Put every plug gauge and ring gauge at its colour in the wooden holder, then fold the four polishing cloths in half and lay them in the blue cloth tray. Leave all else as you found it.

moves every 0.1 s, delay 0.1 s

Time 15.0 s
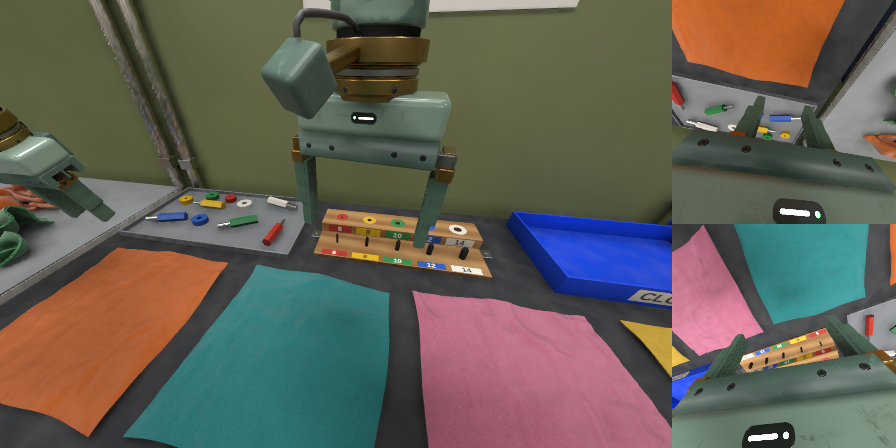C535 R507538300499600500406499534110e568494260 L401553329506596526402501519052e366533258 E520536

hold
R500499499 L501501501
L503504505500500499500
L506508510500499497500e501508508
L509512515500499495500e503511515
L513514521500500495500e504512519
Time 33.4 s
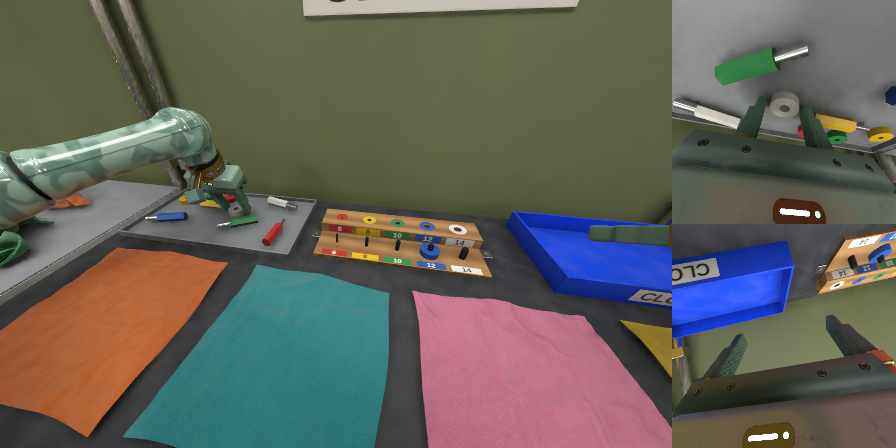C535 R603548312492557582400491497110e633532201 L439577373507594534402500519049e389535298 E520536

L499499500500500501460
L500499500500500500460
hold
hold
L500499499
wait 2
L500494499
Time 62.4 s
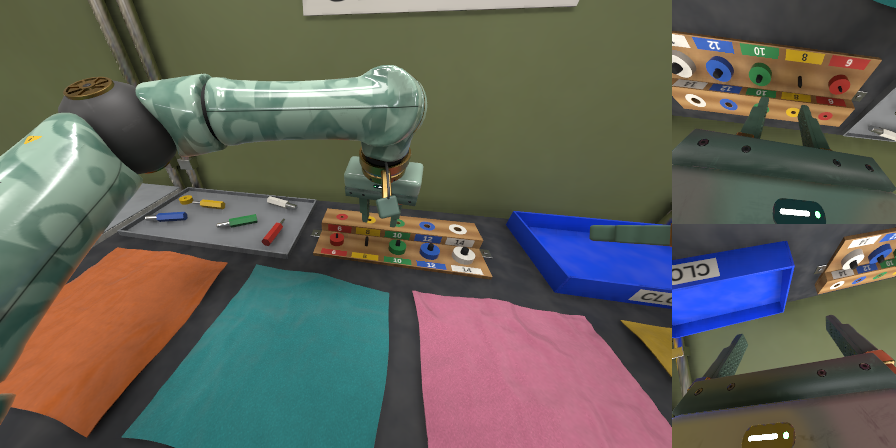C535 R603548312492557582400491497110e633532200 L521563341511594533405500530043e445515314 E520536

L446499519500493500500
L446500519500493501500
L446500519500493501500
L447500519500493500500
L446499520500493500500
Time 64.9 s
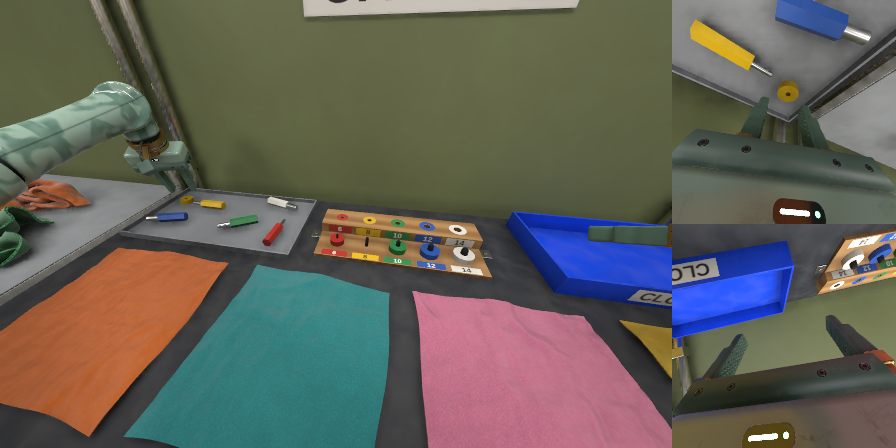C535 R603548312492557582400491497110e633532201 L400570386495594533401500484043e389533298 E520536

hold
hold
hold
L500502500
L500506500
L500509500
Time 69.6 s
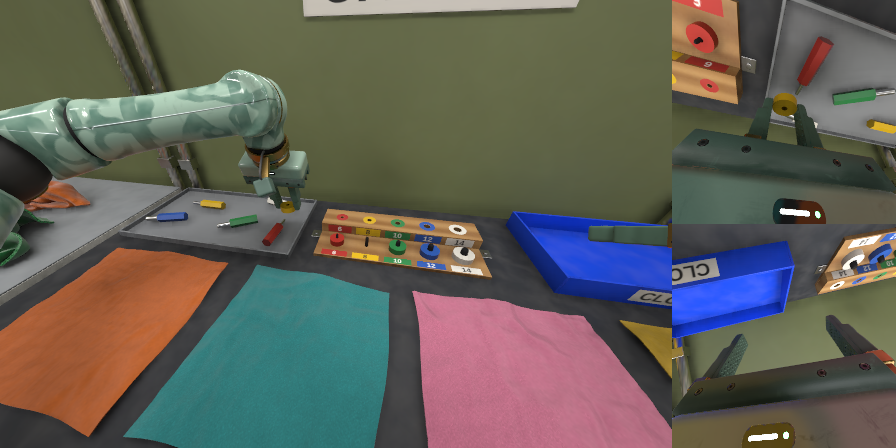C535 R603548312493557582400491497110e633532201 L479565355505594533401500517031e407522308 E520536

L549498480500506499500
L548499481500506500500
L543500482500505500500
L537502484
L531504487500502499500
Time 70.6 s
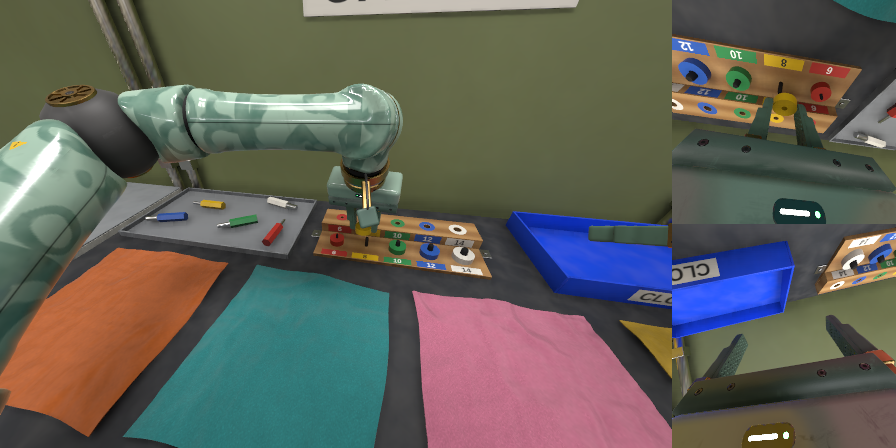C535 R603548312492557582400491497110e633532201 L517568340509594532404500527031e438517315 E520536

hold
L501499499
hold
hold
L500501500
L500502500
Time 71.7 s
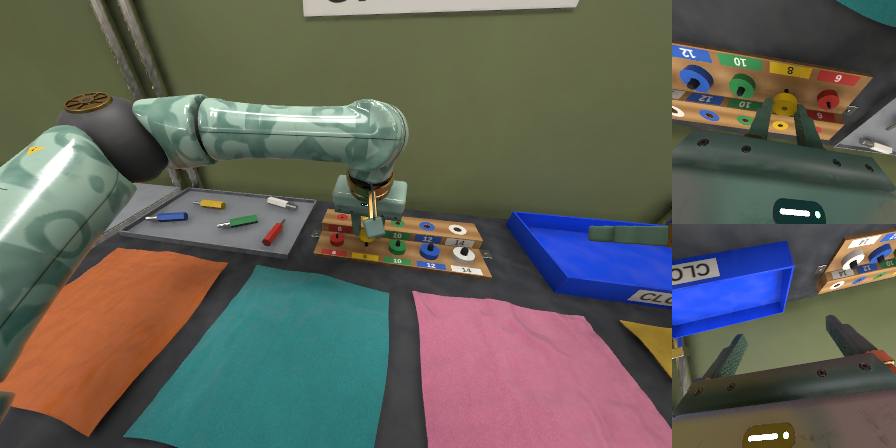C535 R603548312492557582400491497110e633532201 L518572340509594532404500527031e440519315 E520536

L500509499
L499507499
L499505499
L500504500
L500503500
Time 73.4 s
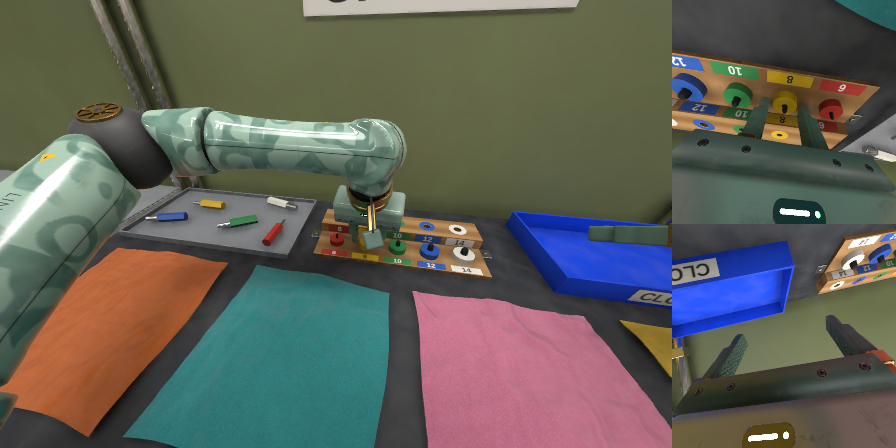C535 R603548312492557582400491497110e633532201 L518575340509594533404500527040e440521316 E520536

L499478499
L494477500499502501500
L487479502497504503500
L477485504495507505500
L467491506494510507500
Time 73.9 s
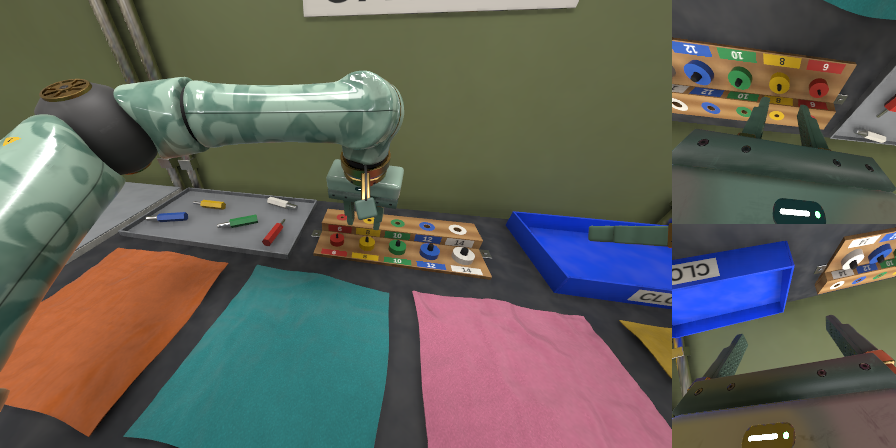C535 R603548312492557582400491497110e633532201 L515564340508595530405498532040e439516314 E520536

L461497506493511509500
L459500507492512510500
L459501507492512510500
L458501507492512510500
L458500507492512510500
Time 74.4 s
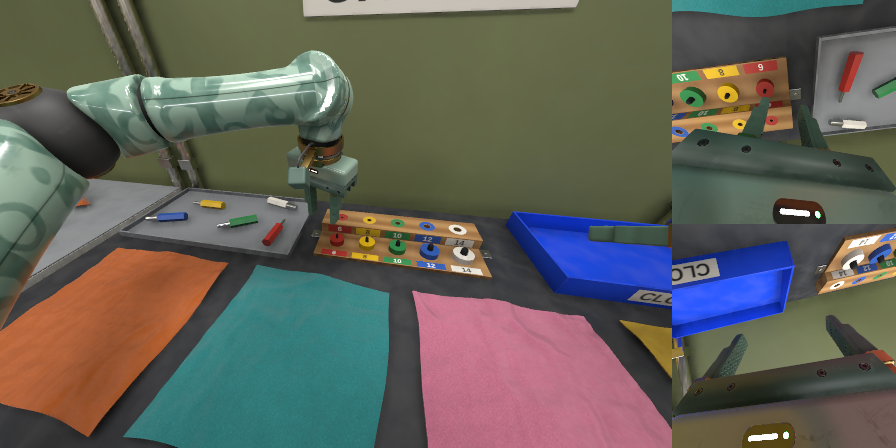C535 R603548312492557582400491497110e633532201 L494563344497599516415489552040e427517313 E520536

L459499507492512510500
L459500507492512510500
L458500508492512510497
L458499508492512509500
L458499507492512509500
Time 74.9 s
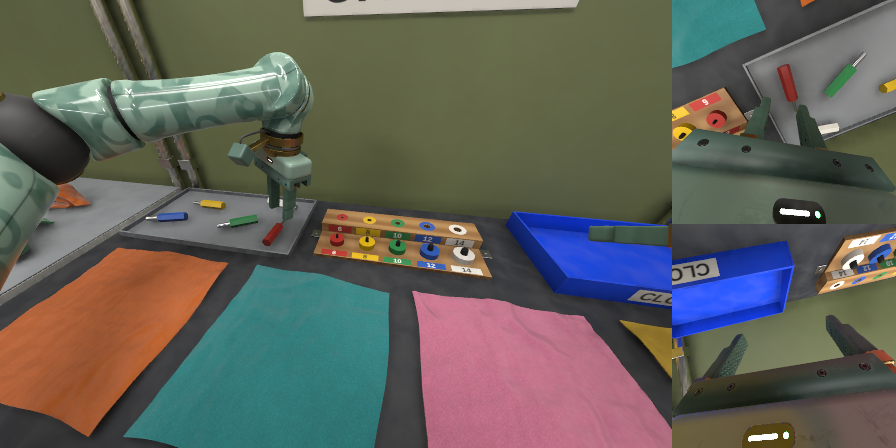C535 R603548312492557582400491497110e633532201 L471564349482598503432485572037e419518311 E520536

L459500507493512510500
L459500508493512510500e491497496
Re500501501 L459499508492512510500e493492494
L458498508492512510500e494490493
L459498508493512510500e494492494
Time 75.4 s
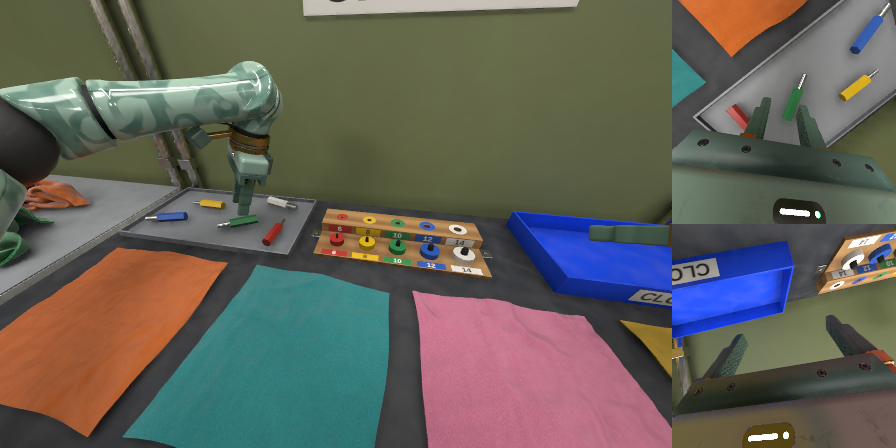C535 R603548312492557582400491497110e633533201 L449563353465593495453487587037e413516309 E520536

L459499508493512510500e493498496
L459498508493512509500e492499496
L458499508492512509500e493499496
Re500498500 L458499509493512510500e492504498
L457501510493512509500e489510499
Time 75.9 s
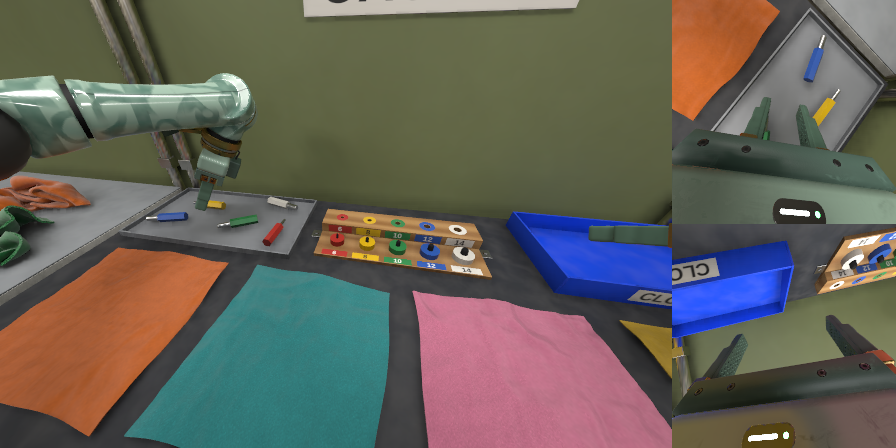C535 R603548312492557582400491497110e633532201 L426563358448585492476495597037e409514306 E520536

L460503509495509507500e488512499
L466507507497506505500e487513498
L473509506498503503500
L478509505
L484508503
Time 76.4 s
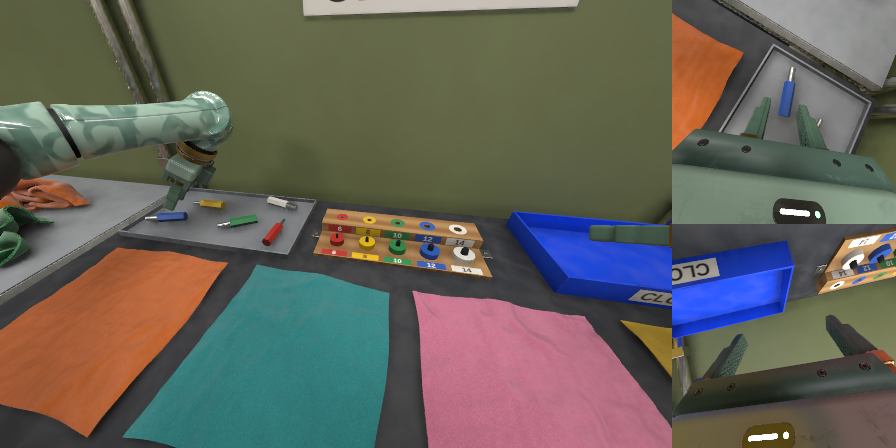C535 R603548312492557582400491497110e633532200 L408566362439579492488501599037e403521305 E520536

L489506502
L494503501
hold
hold
hold
hold
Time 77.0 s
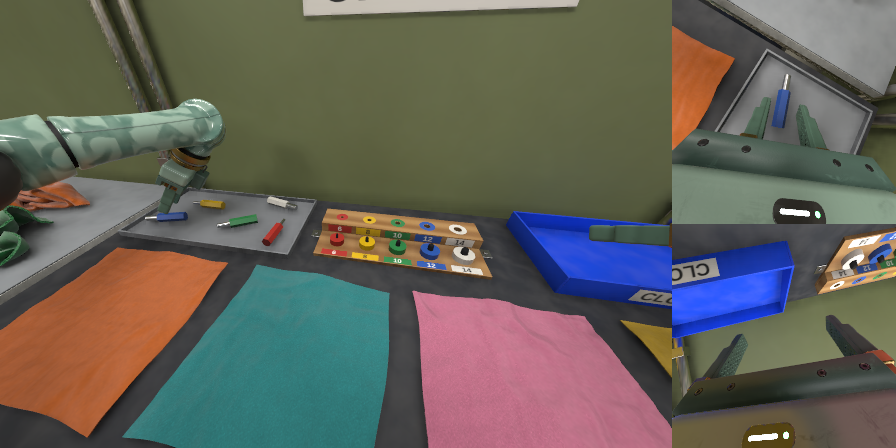C535 R603548312492557582400491497110e633532200 L404569363439579492488501599037e400524305 E520536

L499502499
L498506499
L497509498
L498511498
L498511499
L499511499
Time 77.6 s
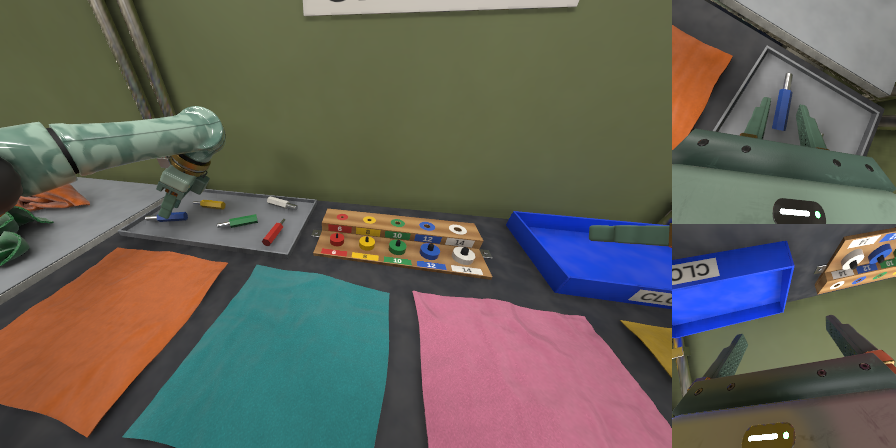C535 R603548312492557582400491497110e633532200 L403572363439579492488500599037e399526304 E520536

L500508499
L500505499
L500502500
hold
hold
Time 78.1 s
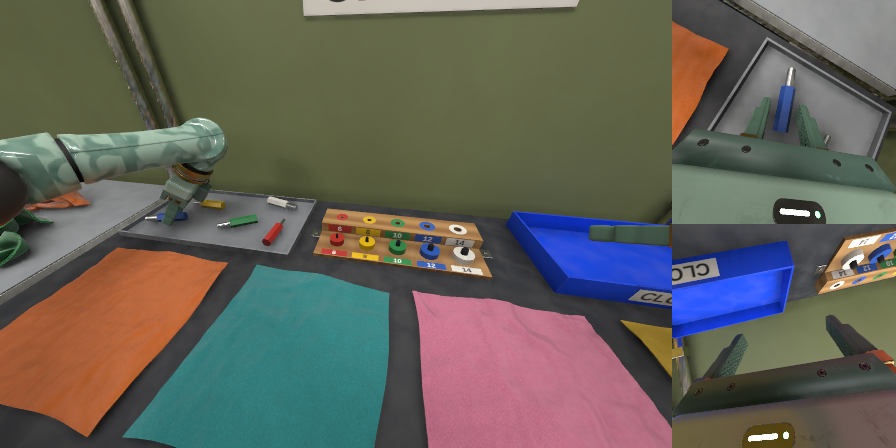C535 R603548312492557582400491497110e633532200 L403577363439579492488500599037e399528305 E520536

hold
L500499499500500500463
hold
hold
hold
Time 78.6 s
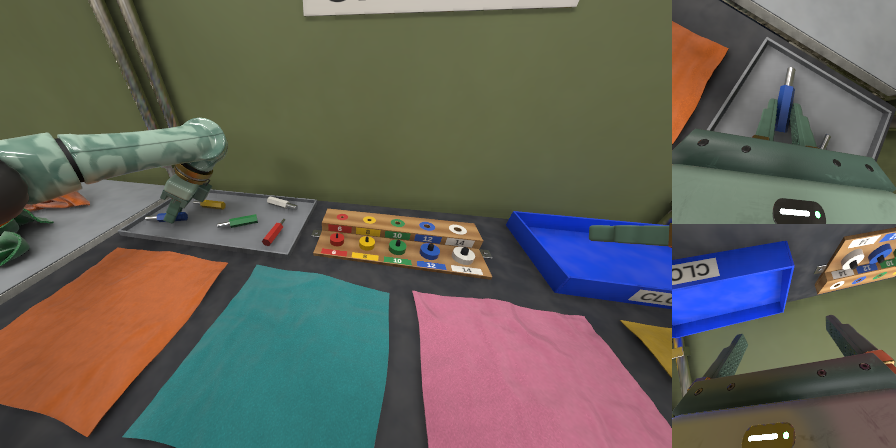C535 R603548312492557582400491497110e633532200 L403576363439579492488501599020e399528305 E520536

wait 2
L500495499501500500500
L500491499501500499500
L500485499
L501480500501499498500
L504477500502498497500
L509477499503497496500
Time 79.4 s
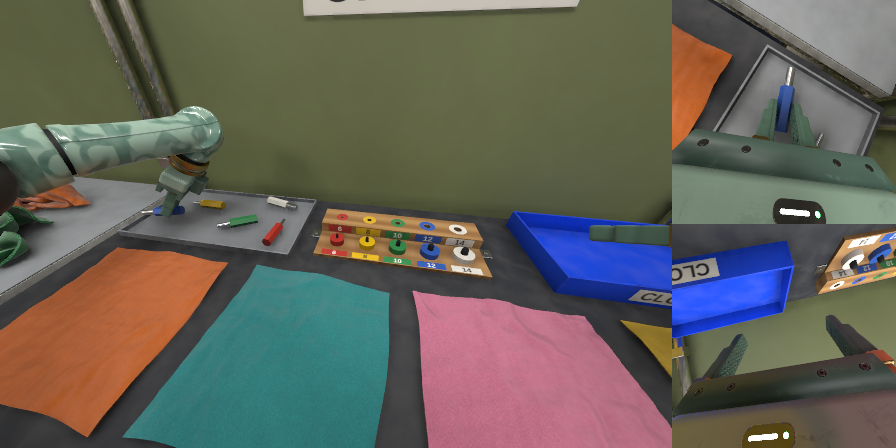C535 R603548312492557582400491497110e633532200 L403571363441580493488499599020e399525304 E520536

L519482497505496494500
L530487496506495491500
L538492495507494488500
L543495495508494487500
L545496494508493487500
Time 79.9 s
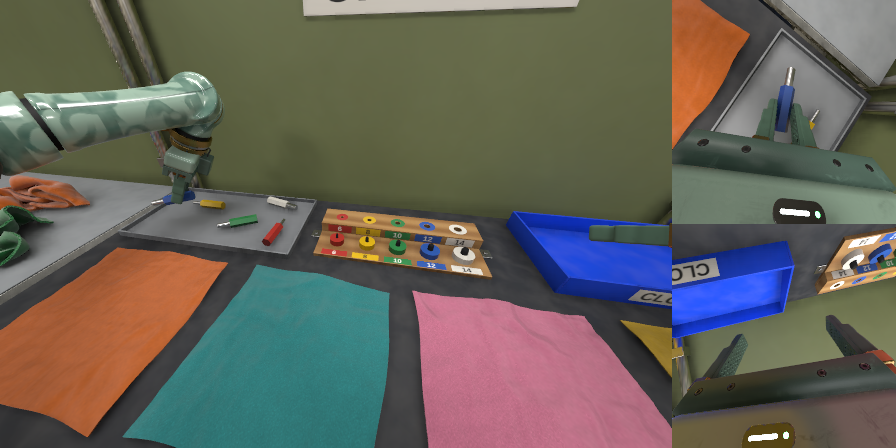C535 R603548312492557582400491497110e633532200 L415563362453588497479492597020e400519303 E520536

L546496494508493487500
L546496495508493486500
L546497495509493486500
L546497495509493487500
L546496495508493487500
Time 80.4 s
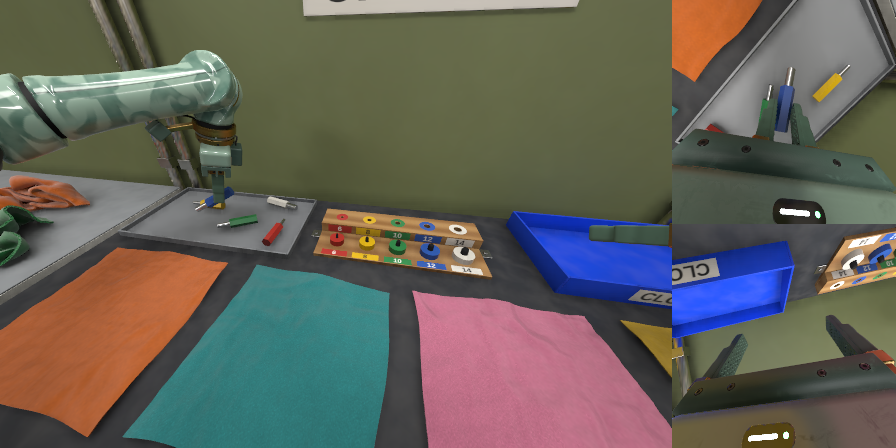C535 R603548312492557582400491497110e633532200 L440561359475597507464484592020e403516303 E520536

L546495495508493486500
L545495496509493486500
L545495496509494486500
L545495496508494487500
L546495496509493487500
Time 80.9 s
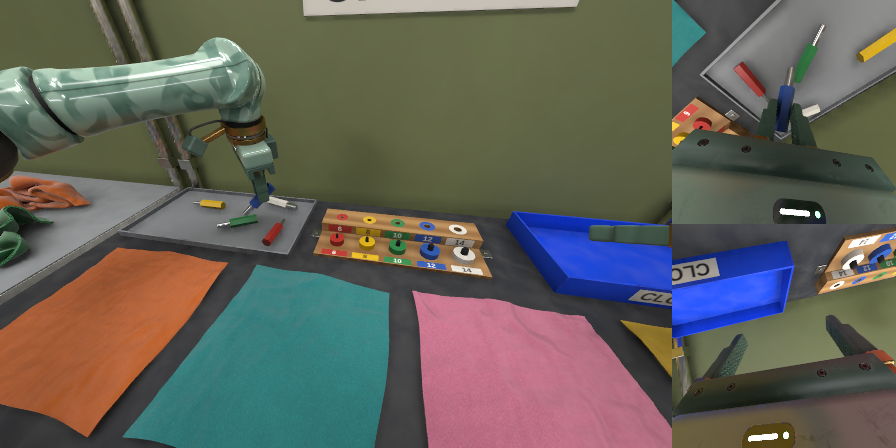C535 R603548312492557582400491497110e633532200 L465559357498598520448481583020e406516305 E520536

L546495496509493486500
L545495495509493486500
L545494496509493486500
L546494496509494486500
L545493496509494486500
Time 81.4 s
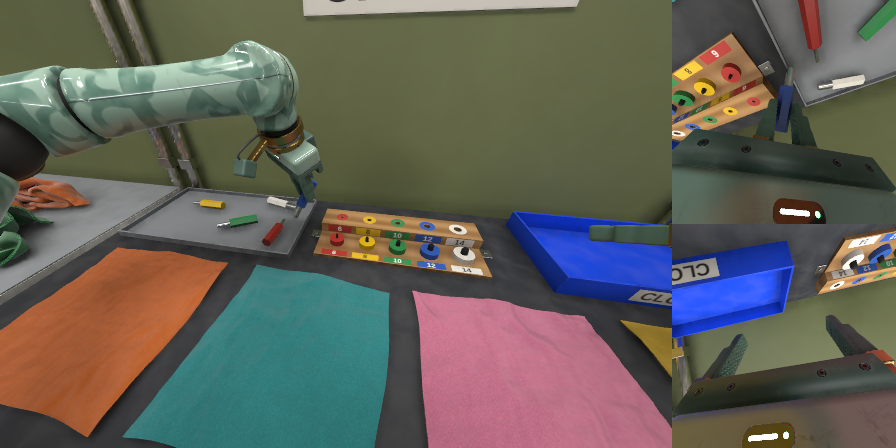C535 R603548312493557582400491497110e633532200 L490557354517592537433483573020e413515308 E520536

L544494496509493487500
L545493496509493487500
L545493496509493487500
L544493496509494486500
L542493496508494487500
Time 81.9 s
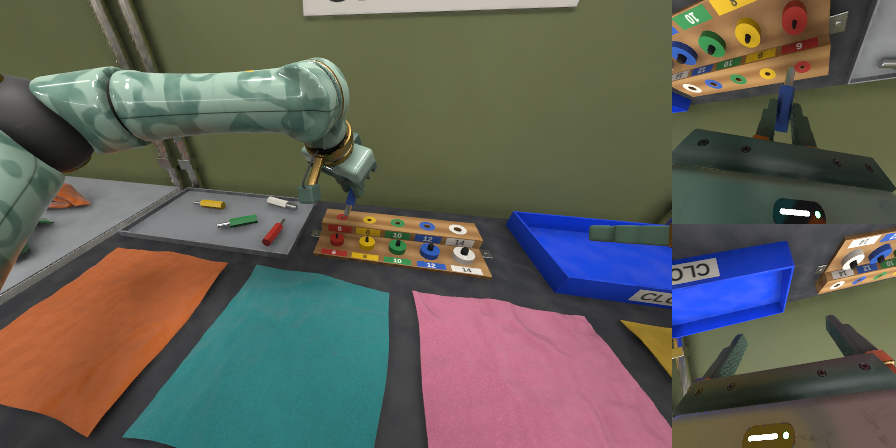C535 R603548312493557582400491497110e633532200 L514554352532579553421490561020e424514312 E520536

L539494496508494488500
L536496496507495490500
L533499496505497493500
L530501496503498495500
L528503496503499497500
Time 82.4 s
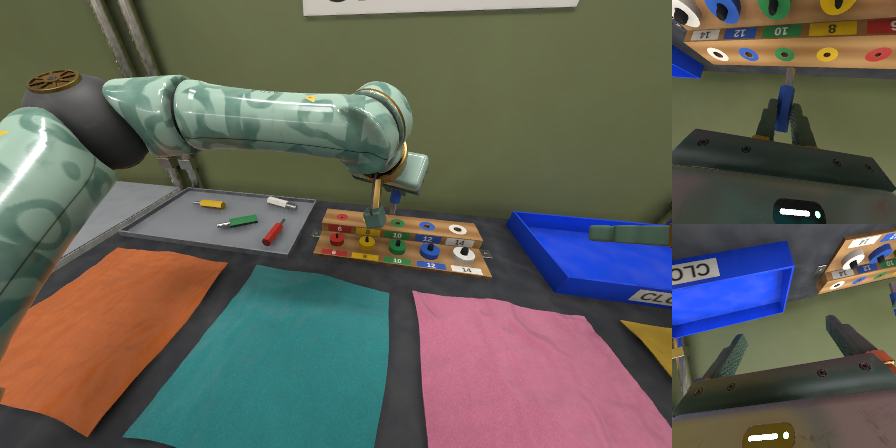C535 R603548312493557582400491497110e633532200 L535552350540565565415499553020e440514314 E520536

L525505496502499498500
L523506496e522500498
L519505497
L515503497
L511503497
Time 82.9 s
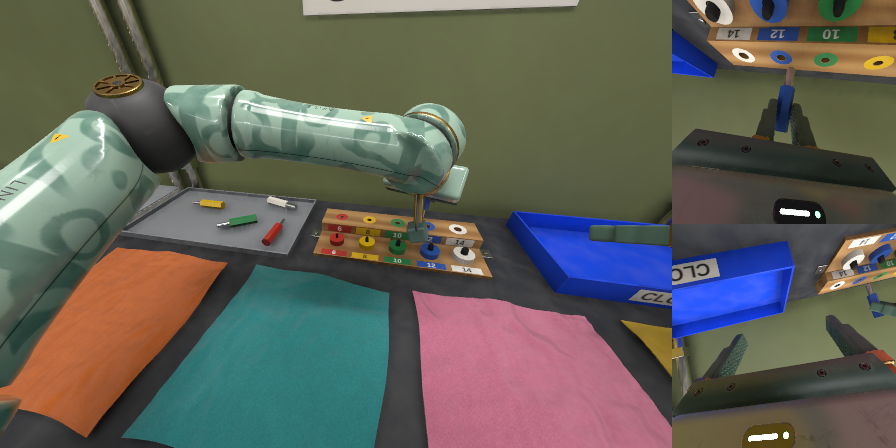C535 R603548312493557582400491497110e633532200 L548555348541562567414501551020e452515313 E520536

L508502498
hold
hold
hold
L500499499
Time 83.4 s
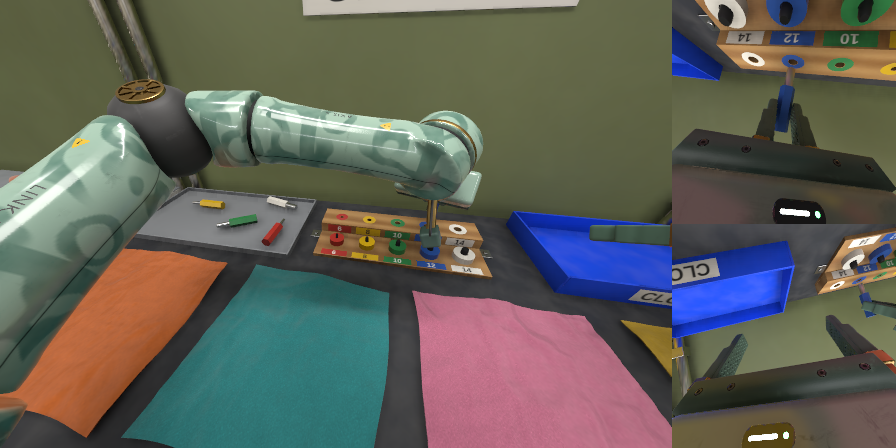C535 R603548312492557582400491497110e633532200 L552556348541562567414501551020e456516313 E520536

hold
L500500500
L499501500
L499502499
L499503499
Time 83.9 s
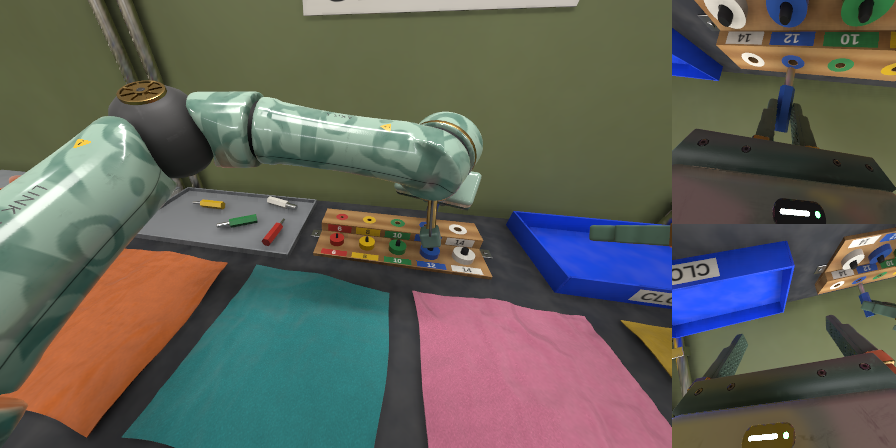C535 R603548312492557582400491497110e633532200 L552557348541562567414501551020e456516313 E520536

L500504499
L500505500
L500504499
L499503499
L499502499
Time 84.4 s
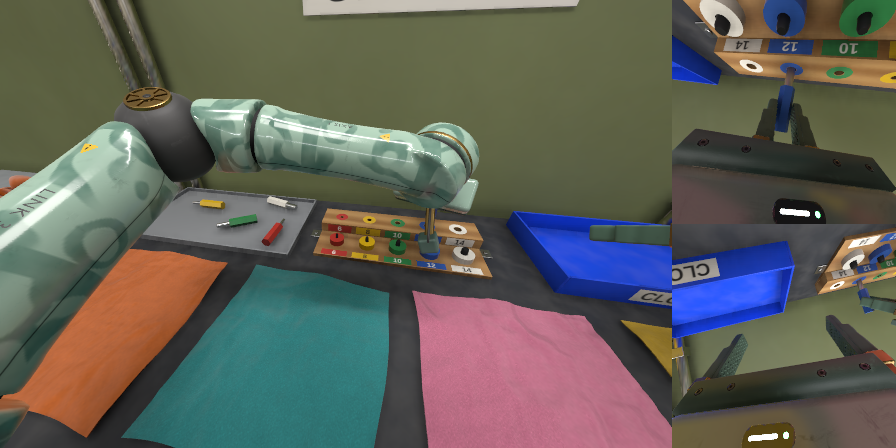C535 R603548312492557582400491497110e633532200 L552559348541562567414501551020e457517314 E520536

hold
L500500500
hold
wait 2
L499500499
L499502499
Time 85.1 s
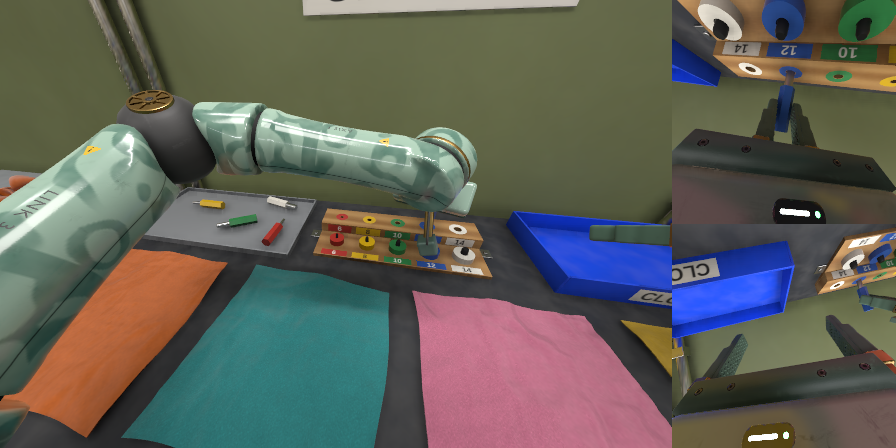C535 R603548312492557582400491497110e633532200 L552560348541562567414501551020e457518314 E520536

L500504499
L500504499
L500505499
L499505499
L499504499
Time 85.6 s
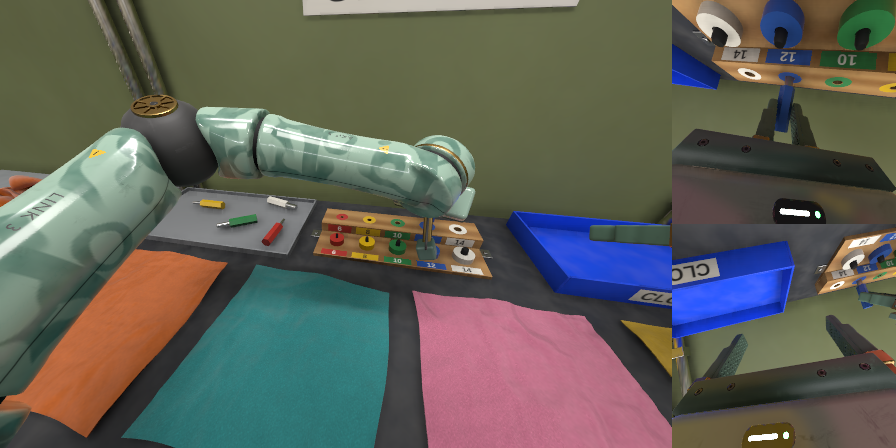C535 R603548312492557582400491497110e633532200 L552562348541562567414501551020e457519314 E520536

L499502500
hold
hold
L500499499
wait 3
L500500499
L500502499
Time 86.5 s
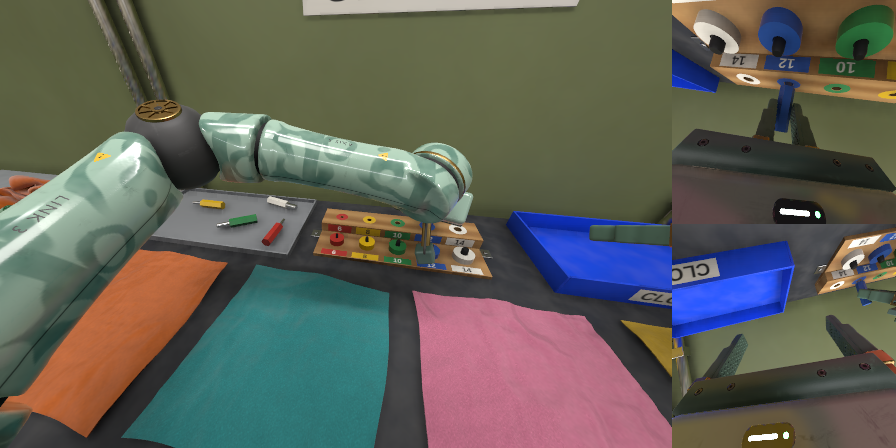C535 R603548312492557582400491497110e633532200 L552564348541562567414501551020e457520314 E520536

L499503499
hold
L500504500
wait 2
L500502500
L500501500499500501516
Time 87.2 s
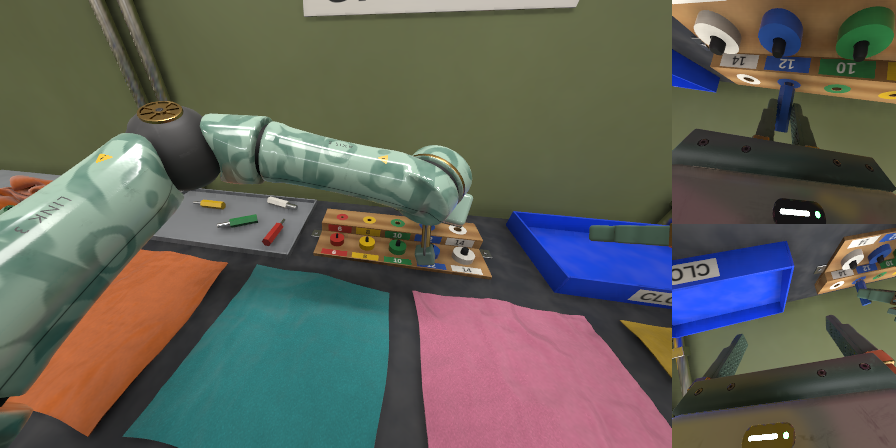C535 R603548312492557582400491497110e633532201 L552564348541561568414501551020e457520315 E520536

L500500500
hold
hold
hold
L499499499
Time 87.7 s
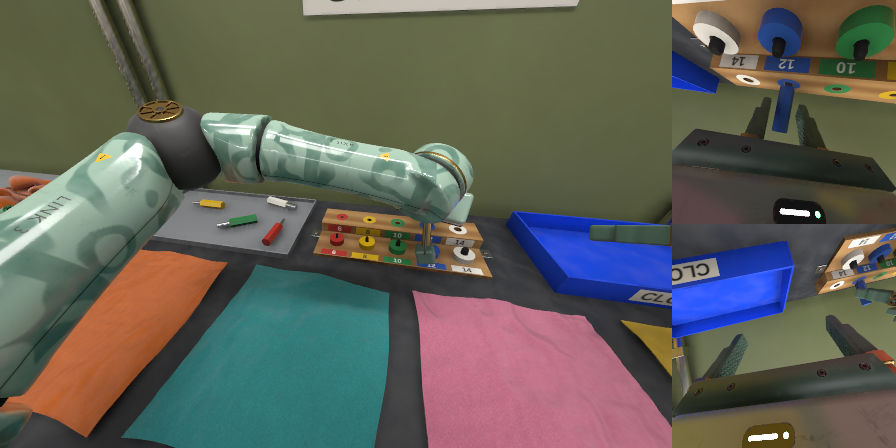C535 R603547312492557582400491497110e633532200 L552564348541562567414501551036e457520314 E520536

hold
hold
hold
hold
hold
L498498496
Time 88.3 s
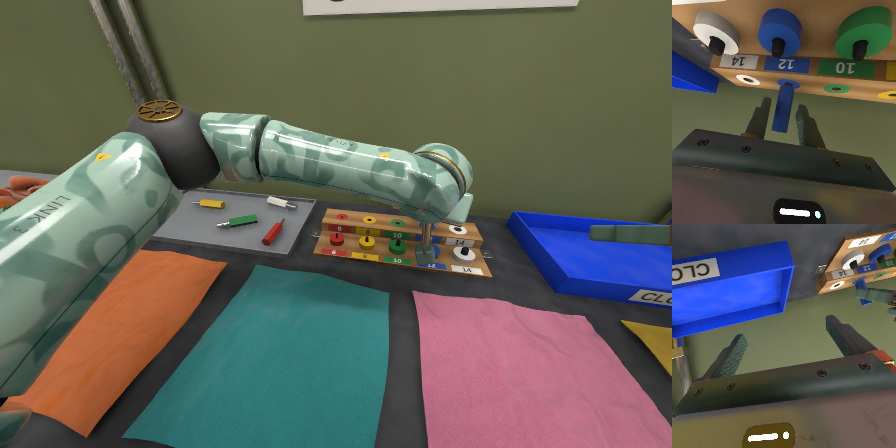C535 R603548312492557582400491497110e633532200 L552564348541562567414501551036e457520314 E520536

L496496492
L493493488
L491491486
L489491485499500499500
L487492487498498499500
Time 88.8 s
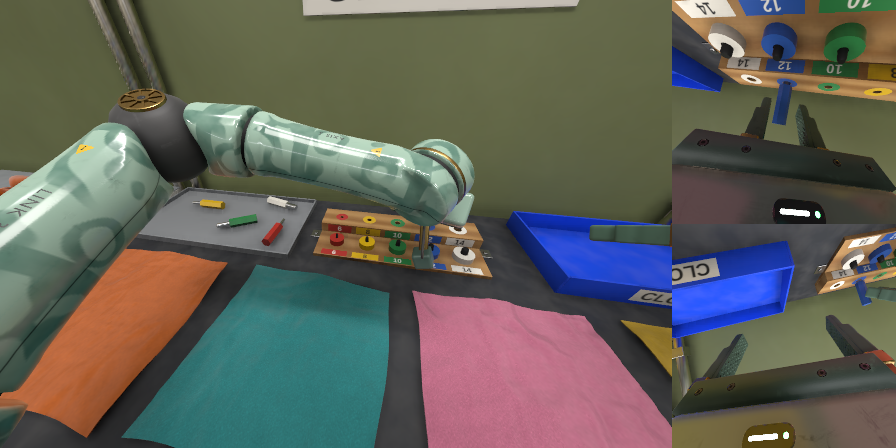C535 R603548312492557582400491497110e633532200 L548561342541562567414501551036e455518314 E520536

L483493491495496498500
L480494496493494498500e485490498
L475496502490492497500e482491498
L473497505488490496500
L473498507488489495500
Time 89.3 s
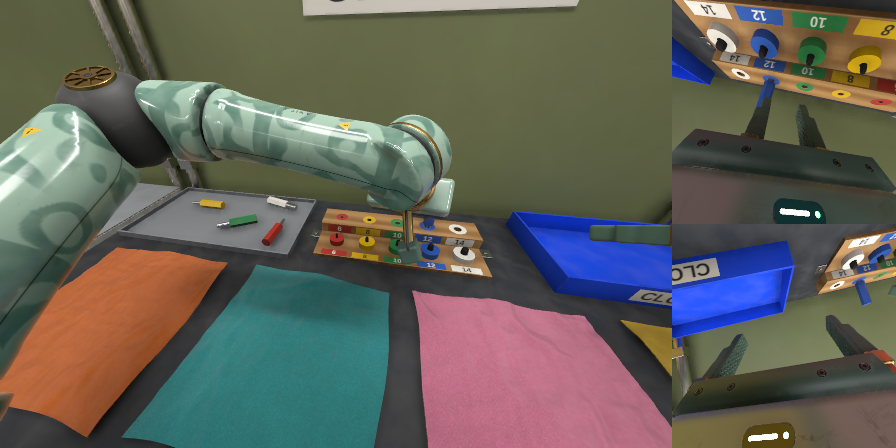C535 R603548312492557582400491497110e633532200 L538559341537568563409511541036e446513313 E520536

L475499507488489495500
L476498508488490496500
L475498508488490496500
L475498508488490496500
L475498508488490496500
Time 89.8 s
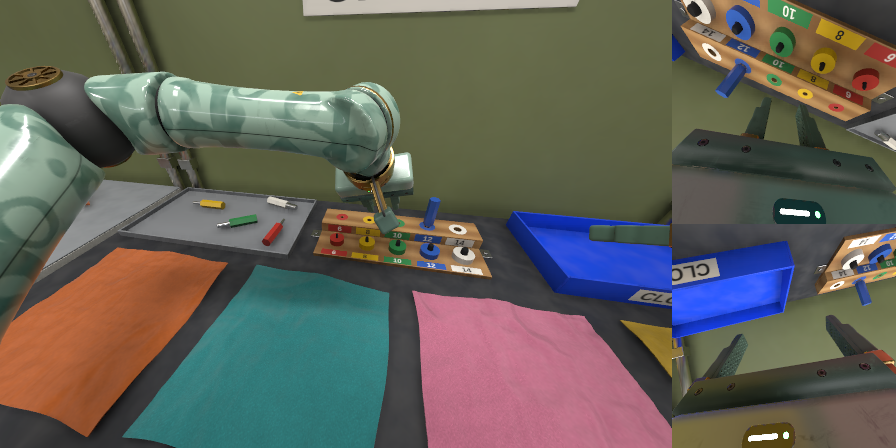C535 R603548312492557582400491497110e633532200 L523558345531579552405527516036e432513313 E520536

L476498507488490496500
L476498507488490495500
L476498507489490495500
L476498507489490496500
L476498507488490496500
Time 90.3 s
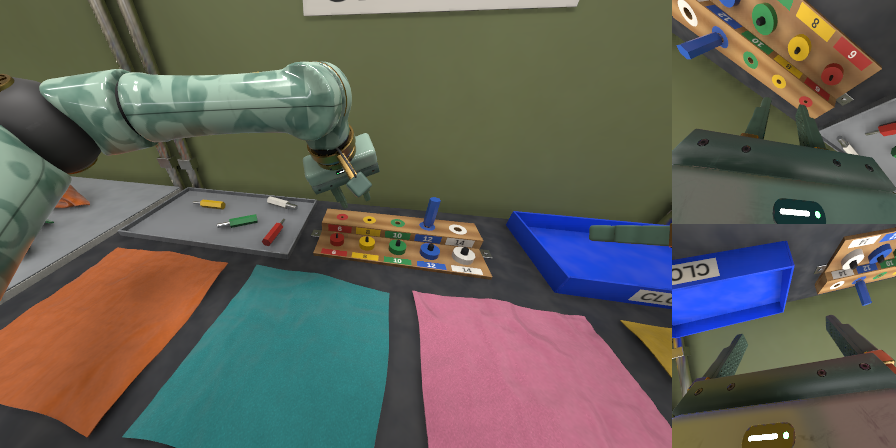C535 R603548312492557582400491497110e633532200 L511557349530586541407536494036e424514312 E520536

L476498507488490496500
L476498508488490496500
L476497507488490496500
L478498507489490496500
L479499508489490496500
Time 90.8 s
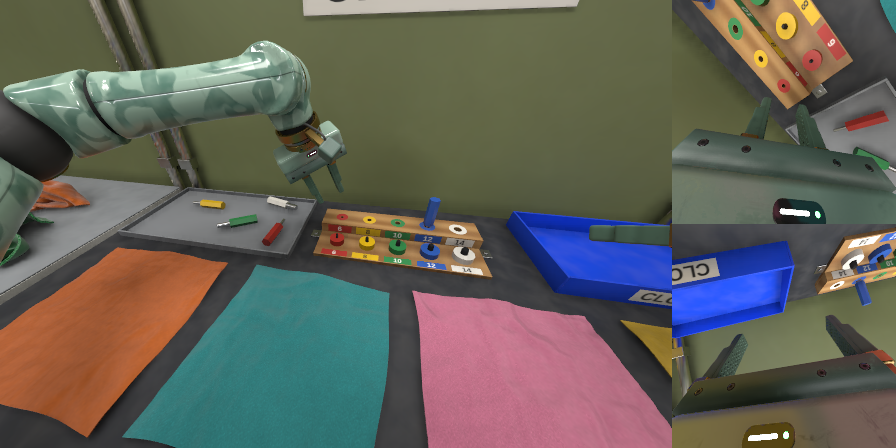C535 R603548312492557582400491497110e633532200 L498556354531591526413538468036e416516310 E520536

L480500509489490496500
L480500509488490496500
L481501510488490496500
L483503511489490495497
L484504512488490495500
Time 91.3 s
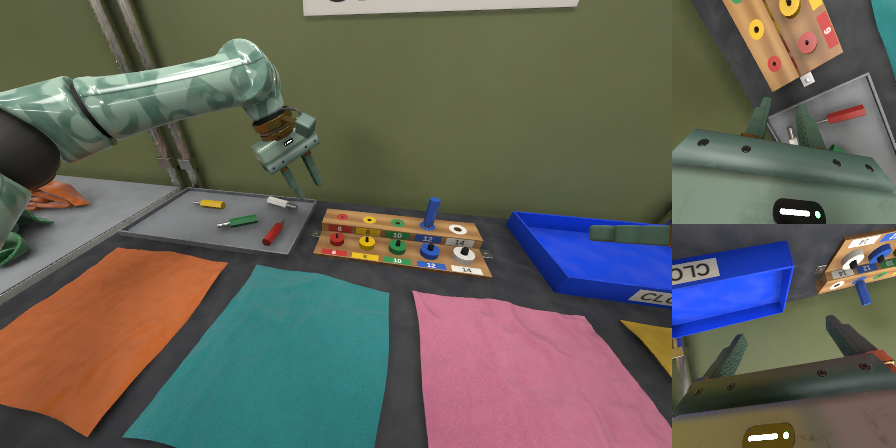C535 R603548312492557582400491497110e633532200 L487557360535593511426535442033e411519309 E520536

L484504513488489496500
L485505513488489496500
L486505513488490496500
L485505515488489495500
L484505516487488495497
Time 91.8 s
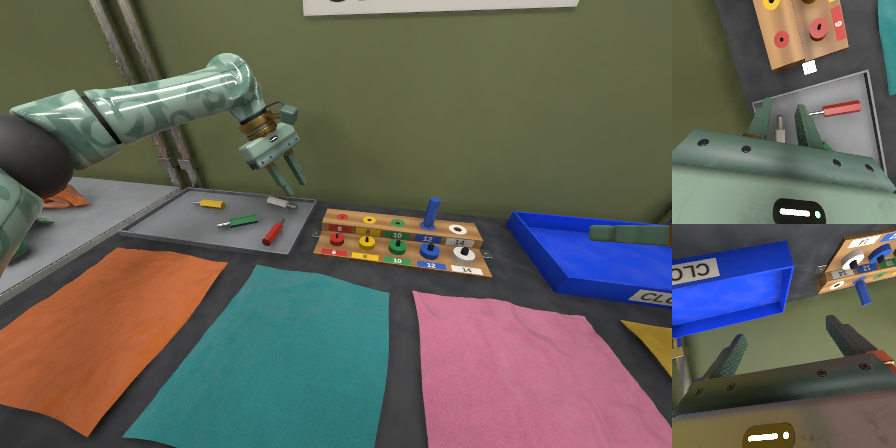C535 R603548312492557582400491497110e633532200 L480560366541591498441525424033e412522310 E520536

L482506515488489496500e509514508
L482507514490491496500e508518508
L483509512493493497500e506515506
L485508509495496498500e505512503
L485509507498498499500e503511504
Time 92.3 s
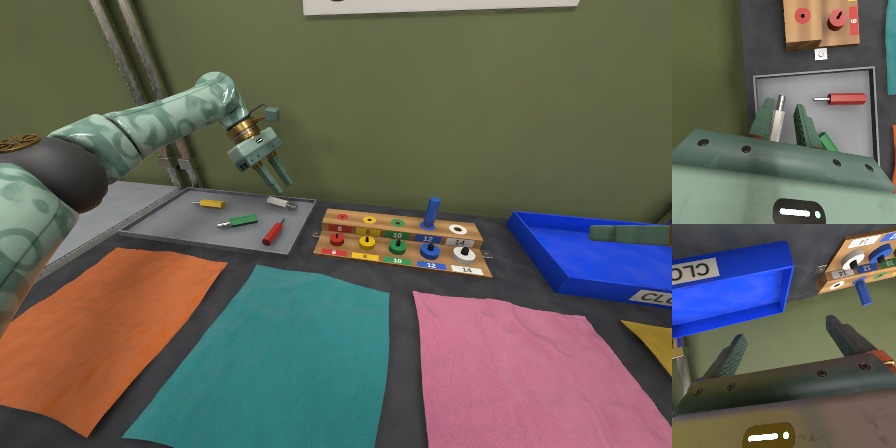C535 R603548312492557582400491497110e633532200 L471564374549586489456513411030e416529313 E520536

L485510506e500511503
L486508505e499509501
L490506503e500506501
L495503501e500503501
hold
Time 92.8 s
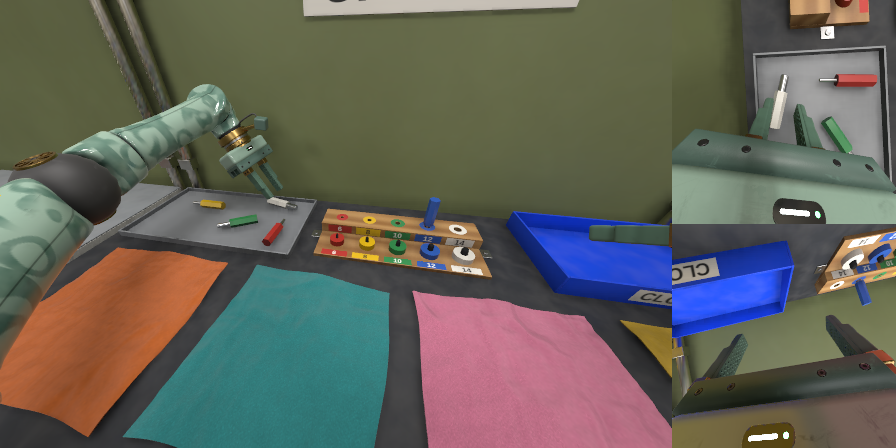C535 R603548312492557582400491497110e633532200 L464568377550586488457512410030e417534315 E520536

L499499500
hold
L500499499
hold
hold
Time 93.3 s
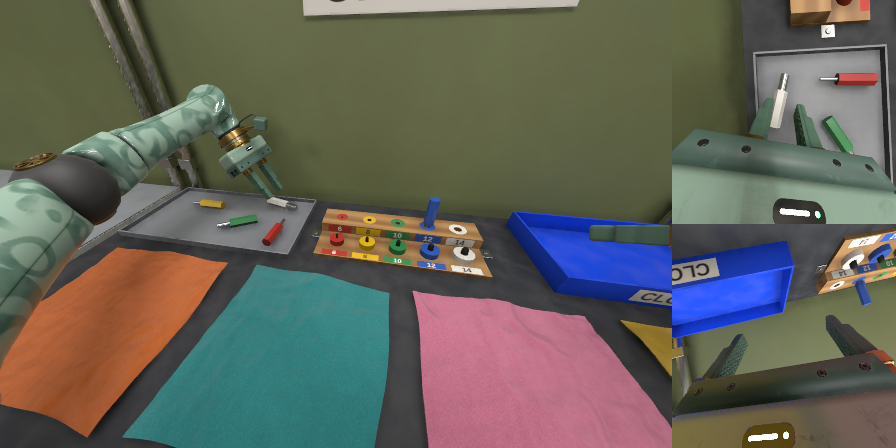C535 R603548312492557582400491497110e633532200 L464568377550586488457512410030e417534314 E520536

L501502501
L502505503
L503509504500501500500
L503511504e510511504
L502513503
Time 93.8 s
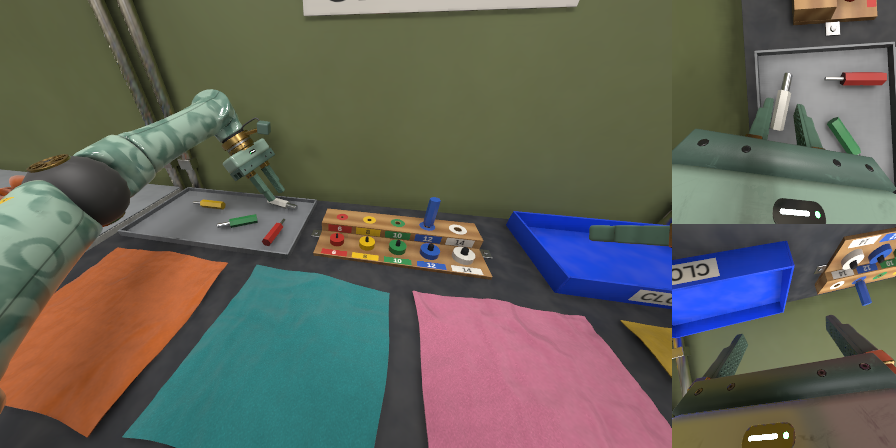C535 R603548312492557582400491497110e633532200 L465571379550586488457512411030e419535315 E520536

L501512501
L500508500
L499505499
hold
L500500500
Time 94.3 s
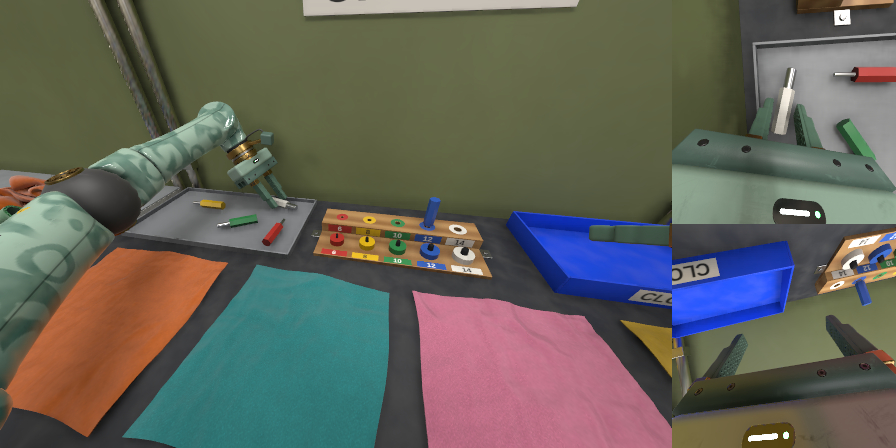C535 R603548312492557582400491497110e633532200 L465577379550586488457512411030e420539316 E520536

hold
hold
L499499499500501501470
hold
L500499499500500500500
